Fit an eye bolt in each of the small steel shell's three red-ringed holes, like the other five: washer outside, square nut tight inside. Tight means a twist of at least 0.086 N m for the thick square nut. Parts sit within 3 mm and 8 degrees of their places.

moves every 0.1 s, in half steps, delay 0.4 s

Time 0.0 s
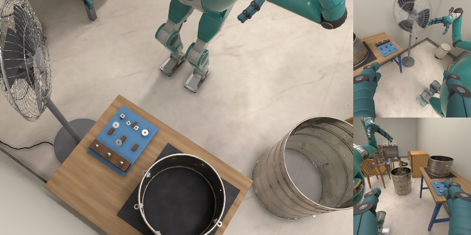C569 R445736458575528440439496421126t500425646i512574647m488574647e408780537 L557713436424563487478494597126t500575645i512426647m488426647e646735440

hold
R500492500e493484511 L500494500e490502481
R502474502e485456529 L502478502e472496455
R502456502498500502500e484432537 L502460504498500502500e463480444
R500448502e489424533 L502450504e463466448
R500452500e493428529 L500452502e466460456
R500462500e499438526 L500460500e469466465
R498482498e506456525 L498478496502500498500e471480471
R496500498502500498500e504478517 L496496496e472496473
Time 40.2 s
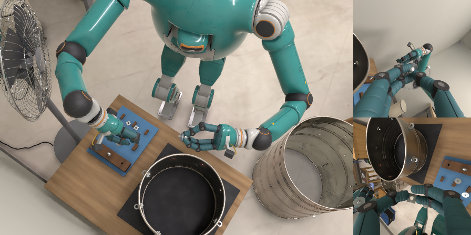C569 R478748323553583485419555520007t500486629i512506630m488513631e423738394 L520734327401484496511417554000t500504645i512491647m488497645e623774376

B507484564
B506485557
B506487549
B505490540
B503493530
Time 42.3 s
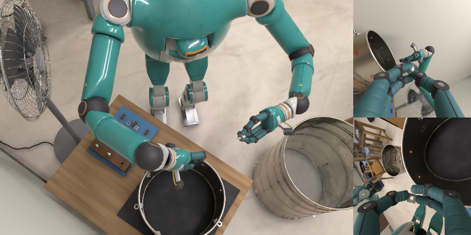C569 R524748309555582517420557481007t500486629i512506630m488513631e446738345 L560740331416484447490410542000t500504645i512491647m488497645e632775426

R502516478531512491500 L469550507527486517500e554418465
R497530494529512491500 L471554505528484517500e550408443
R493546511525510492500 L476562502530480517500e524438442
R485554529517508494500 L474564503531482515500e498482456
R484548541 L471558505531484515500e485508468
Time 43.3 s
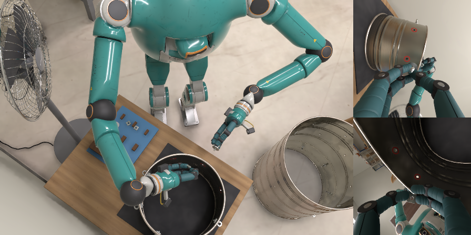C569 R522764309572556540432569526007t500486629i512506630m488513631e447751350 L544773333442501419520403484000t500504645i512491647m488497645e641761419

hold
hold
hold
hold
L493496489502502498500
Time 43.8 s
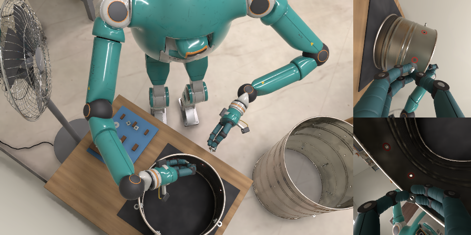C569 R521767311572556541432569526007t500486629i512506630m488513631e446754352 L542776333444504418522405480000t500504645i512491647m488497645e640762417

L484494476
L479492468504502496500
L479492466507502495500
L481492468509502495500
L484496474508502497500
L490496483506500497500
L493498489504500496500
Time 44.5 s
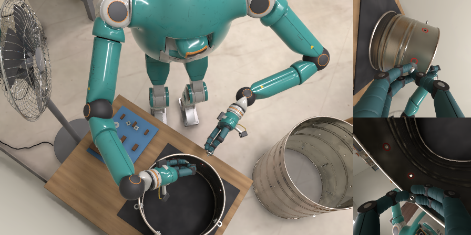C569 R522767311572556541432569526007t500486629i512506630m488513631e446754351 L539775328442508419520405477000t500504645i512491647m488497645e638760411

L495498491
L497500494
L497500494
L497500494
Rt500502500i500499500m500495498
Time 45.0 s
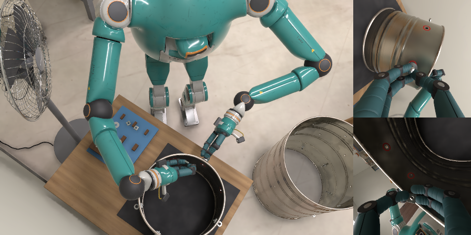C569 R522767311572556541432569526007t500486629i512506630m488513631e446754351 L535774322442514420516406471000t500504645i512491647m488497645e636754401

L494498495
L494498495i500512495
L497500494
L495500493
L493498491t500493497i500508497m500503499
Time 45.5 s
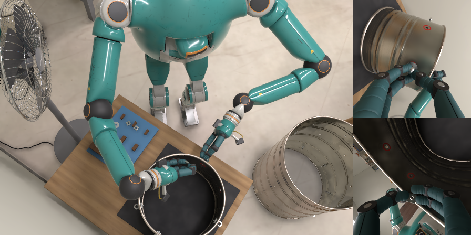C569 R522767311572556541432569526006t500486630i512506630m488513631e446754351 L535774321442514420516406471000t500503645i512491647m488497645e635754400

hold
L496500496t500493496i500509496
L497500494t500491496i500510496m500505498
L495500491t500490495i500511495m500506497
Li500512495
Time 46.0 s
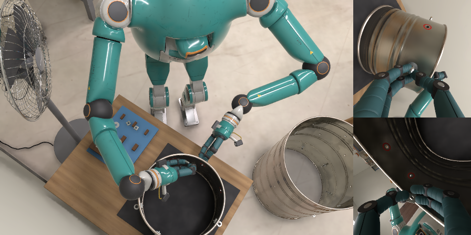C569 R522767311572556541432569526006t500486630i512505630m488513631e446754351 L533774320442514420516406471000t500503644i512491647m488496645e634755399

L497500494t500490495
hold
hold
R509514495500498500500 L498500496511500515500
R519528488498496498500 L500498498521500530500
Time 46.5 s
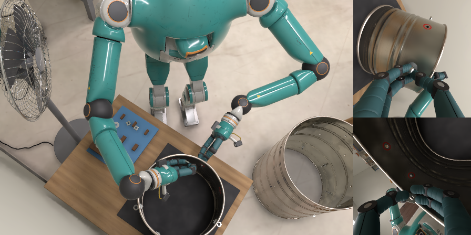C569 R522767311572556541432569526006t500486630i512505630m488513631e446754351 L533774319442514420516406471000t500503644i512491647m488496645e634755398

R530540483496496498500 L500500498525500537500
R536546481494496497500 L500500496525498537500
R540550482492494495500 L500500496525498537500
R538546482492494495500 L500500496525500537500
R531534495 L502500496525500537500
R521514510 L502500496525500537500
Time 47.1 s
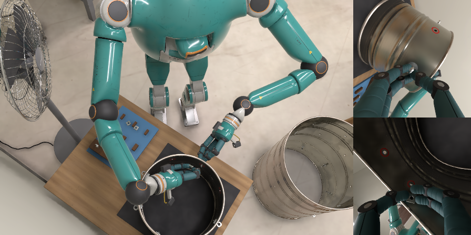C569 R527775308572556542432570522006t500486630i512505630m488513631e453753350 L533774319439513422538418456000t500503644i512491647m488496645e634759402

R511506513 L500502498525500537500
R505502507 L500502498525500537500
L500504496525500537500
L500504496525500537500
L500504498525498537500
